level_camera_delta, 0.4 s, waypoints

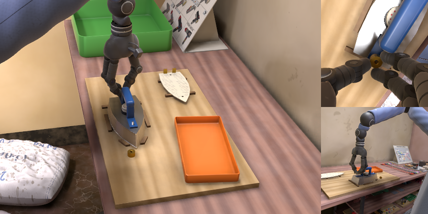R -94 726 1260, 0 100 1, -77 0 -63, 5, tips 0 -16 176, 15 18 178, -15 5 175. Base. Camera 830, 2 53 85, 100 -3 0

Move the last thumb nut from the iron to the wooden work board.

R525454502500507500495t500507498i500491497m500500500 B500500500
